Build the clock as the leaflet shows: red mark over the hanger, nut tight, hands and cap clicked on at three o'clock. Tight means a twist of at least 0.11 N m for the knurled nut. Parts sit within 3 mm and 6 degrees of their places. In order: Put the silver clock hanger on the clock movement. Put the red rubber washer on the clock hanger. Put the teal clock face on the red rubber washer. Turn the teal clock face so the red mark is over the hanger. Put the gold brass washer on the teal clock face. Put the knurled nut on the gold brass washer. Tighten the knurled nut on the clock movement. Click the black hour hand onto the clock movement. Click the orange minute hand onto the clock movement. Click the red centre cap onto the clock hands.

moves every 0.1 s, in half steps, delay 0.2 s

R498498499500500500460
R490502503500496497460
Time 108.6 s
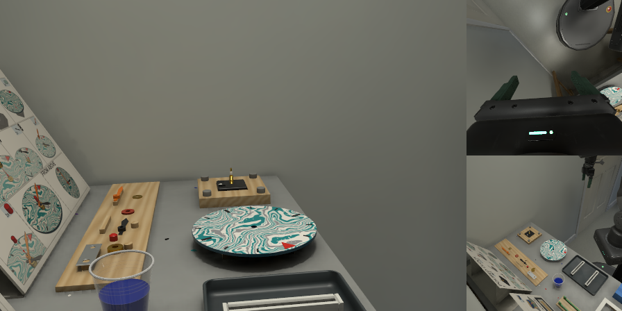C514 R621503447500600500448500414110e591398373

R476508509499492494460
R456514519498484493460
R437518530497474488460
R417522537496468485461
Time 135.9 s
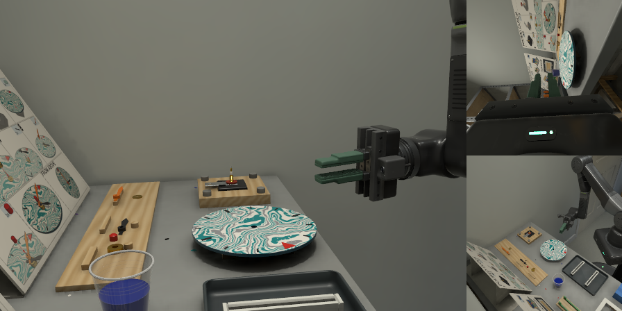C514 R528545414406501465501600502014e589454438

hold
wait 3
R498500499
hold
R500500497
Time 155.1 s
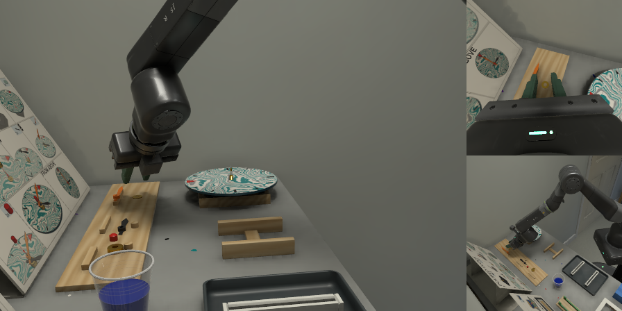C514 R448558458464568564587500549027e514439393

R501510498
R502510497
R501508498
R501510498
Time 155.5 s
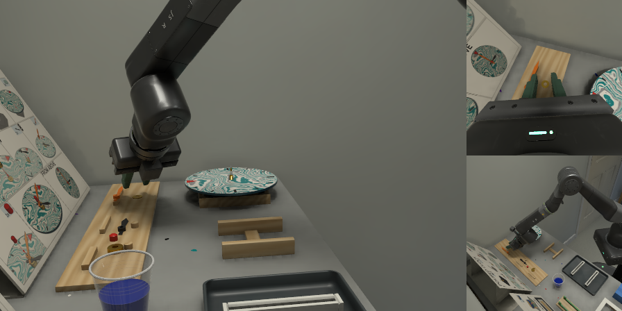C514 R448560458464568564587500549027e513441393

R501510498
R503510500
R503510500
R501510498
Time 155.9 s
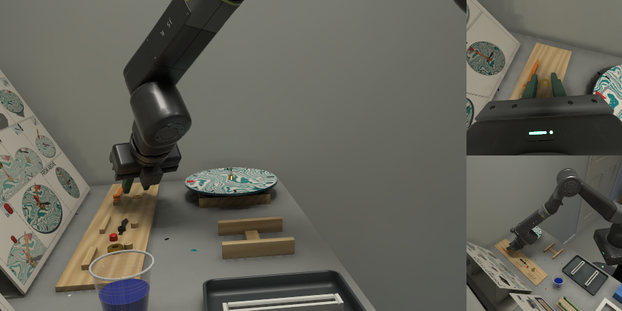C514 R448563458464568564587500549027e512443394

R501508498
R501506498
hold
hold
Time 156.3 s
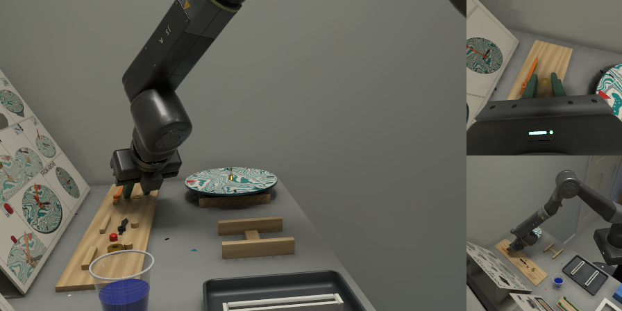C514 R448565458464568564587500549027e511444394

hold
R501504498500500500497
hold
R501498498
hold
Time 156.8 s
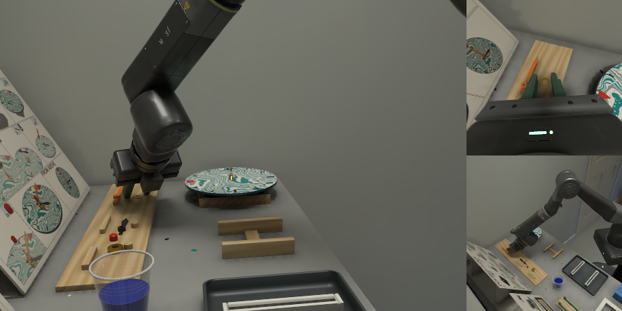C514 R448565458464567565587500549027e511444394

R503498500500500500497
hold
R501498498500500500497
hold
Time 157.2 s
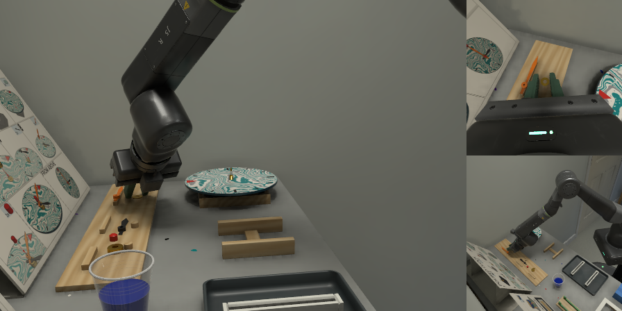C514 R448565458464567564587500549022e511444394

R501498498500500500497
hold
hold
hold
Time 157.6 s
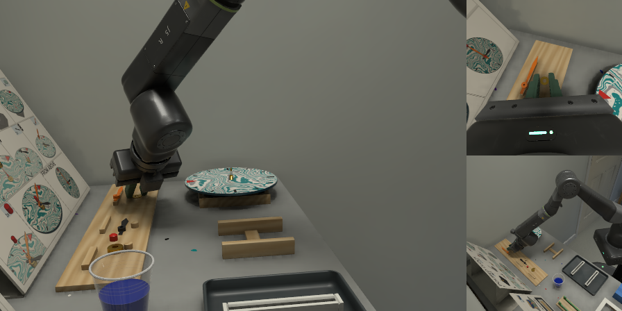C514 R448565458464568564587500549018e511444394

R501482498
R503462500
R506436499
R514424501500504500500
R555436506500514500500
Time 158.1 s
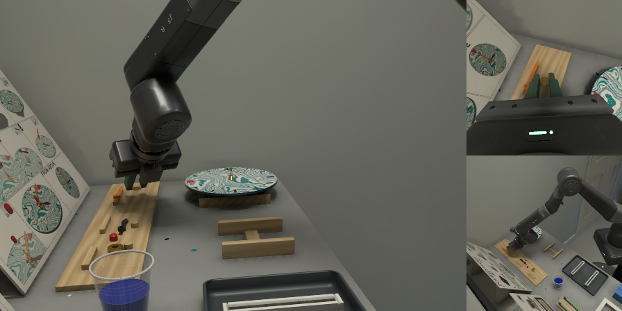C514 R449557458464568564587500549018e515439393

R599462512500522500500
R620482513500528500500
R625496514500530500500
R616500512500528500500
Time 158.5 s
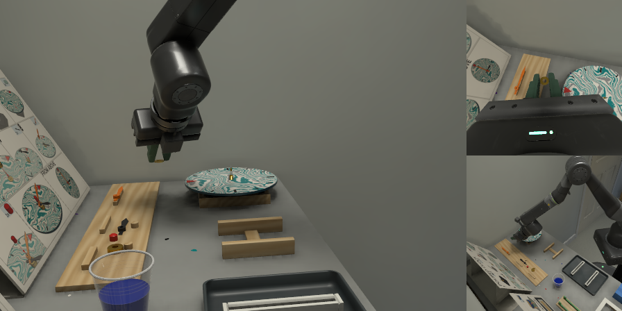C514 R467548460474568569594500535018e524428391

R603502510500526500500
R584504508501520498500
R565506506501516498500
R539512502500510500500
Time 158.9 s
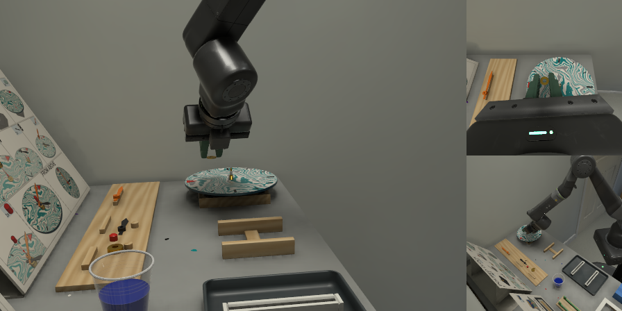C514 R489548462487568573598500518018e530424392

R518516499500504500500
R506510499
hold
R501498498
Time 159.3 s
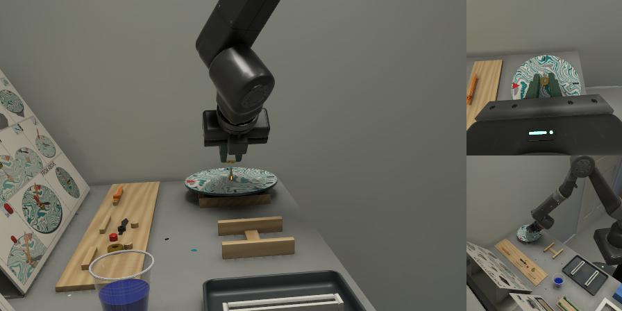C514 R494551462490568573599500513018e530425393

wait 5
R501500498
R501506498
R500508500
R500510500
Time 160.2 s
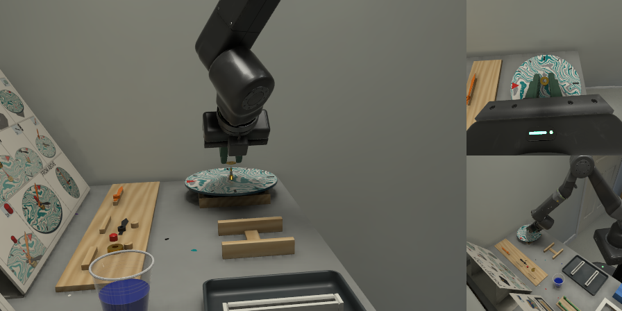C514 R495551462490568573599500513018e530425393

R501510498
R500510497
R501510498
R501508498
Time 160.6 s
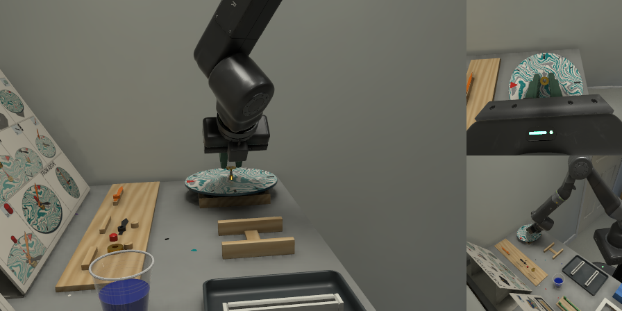C514 R494554463490568573599500513018e528428394

R501508498
R501510498
R501510498
R501510498
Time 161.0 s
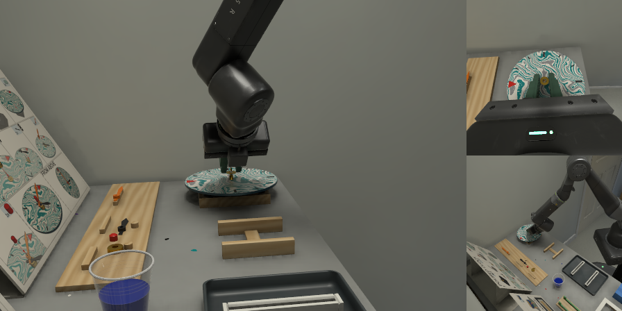C514 R494557463490568573599500513018e526429395

R501510498
R501506498
R501502498
hold
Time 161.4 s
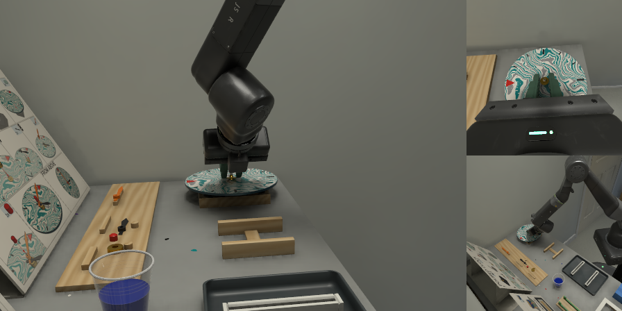C514 R494559463490568573599500513018e525431396

hold
hold
R501498498500502500510
hold
hold
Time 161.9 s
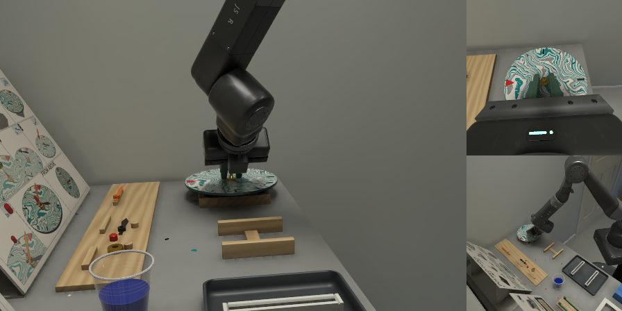C514 R494559463490568573599500513018e525431396

hold
hold
hold
hold
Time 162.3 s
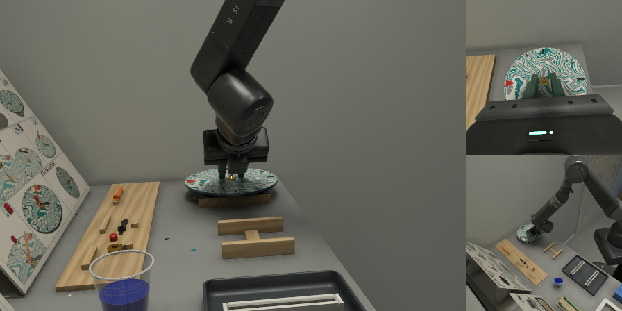C514 R494559463491568573599500512028e525431396

hold
R501482498
R500466497500496500500
R494454491504486495500
R489452484504472488500
R481464476504458481500
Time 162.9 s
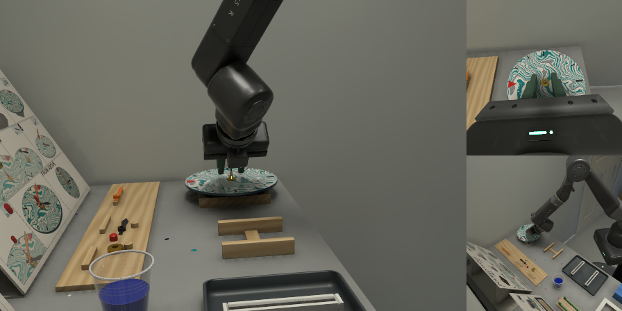C514 R494555462490568573599500514028e527428395

R477480470505448476500
R475492466506444472500
R476498465507444470500
R475500466509442472500
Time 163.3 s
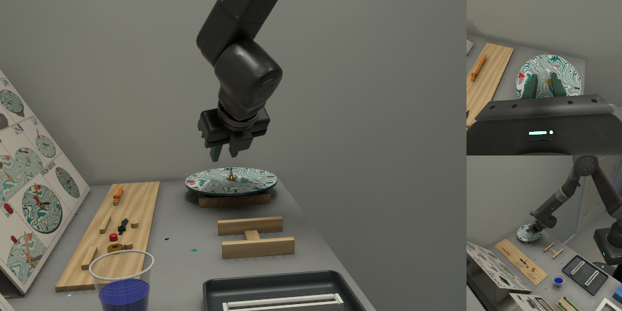C514 R490548458478567570590486542028e531422390

R478500466508442473500
R478498466508442473500
R476498465510442473500
R478500463512442474500
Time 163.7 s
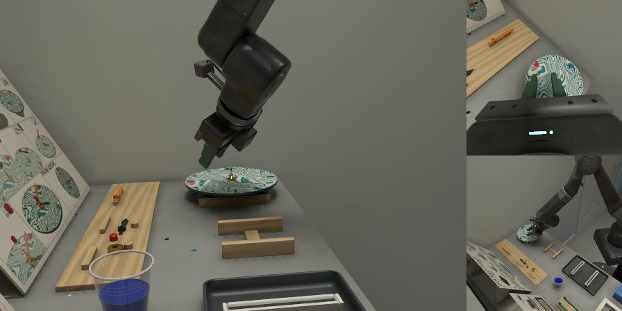C514 R485548450464570561558466574028e532420387

R478500463512442477500
R479500464514442478500
R479500464514442478500
R478498466514442478500
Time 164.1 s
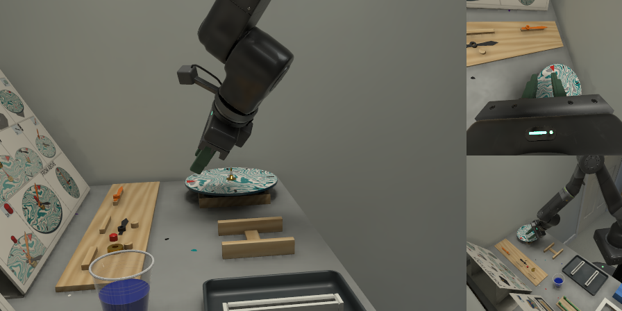C514 R479548442452574547507450586028e532418385

R479498464517442478500
R479500464518440479500
R479500464517440480500
R481500466517440480500
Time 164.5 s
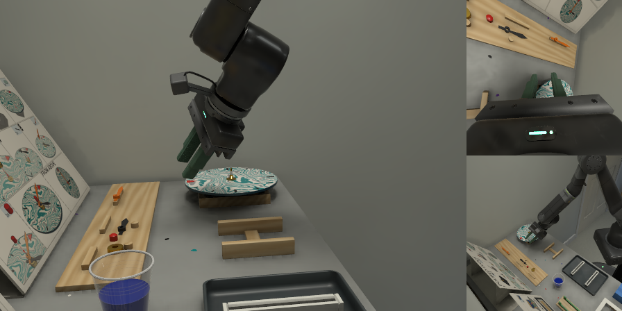C514 R474549434447578533460443572028e531418382

R482500464517440480500
R482500464518440483500
R482500464518438483500
R484500465518438483500
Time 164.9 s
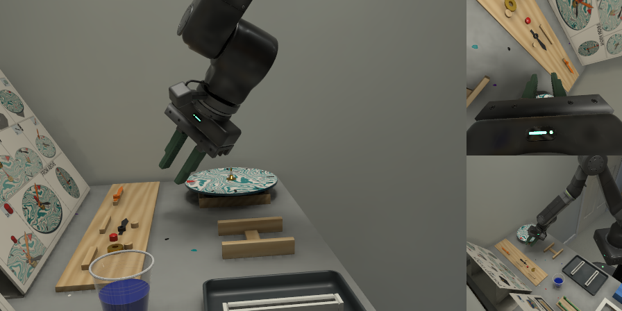C514 R469549427447583519425444536028e529418380

R484500465518440483500
R482500467516440485500
R484500468518438486500
R487500468518438486500
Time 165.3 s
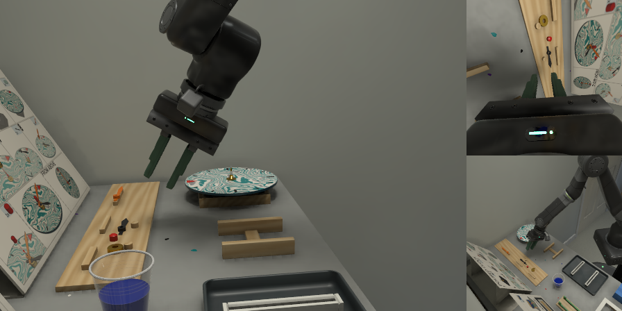C514 R466549420452587508413452495028e527418378

R485498466518438486500
R484500468516438485500
R486500469516438485500
R487500470516440485500
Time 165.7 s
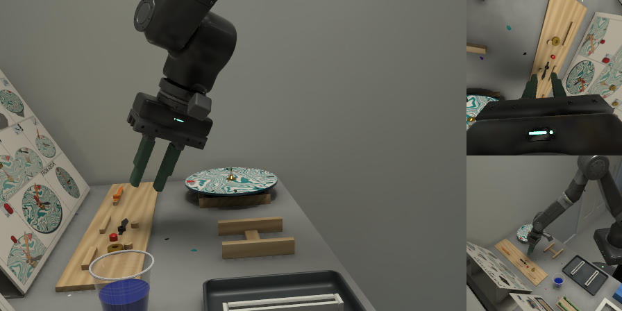C514 R461549412462592498424467443028e523420374

R486500469516440485500
R486502469516438485500
R487502470516438485500
R489504472515438484500
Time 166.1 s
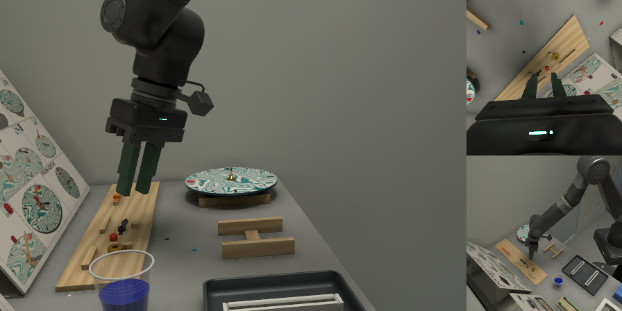C514 R458550405475597495457484411028e518422370

R488504473513440482500
R489508474510446483500
R491514478509452484500
R494524485507466488500
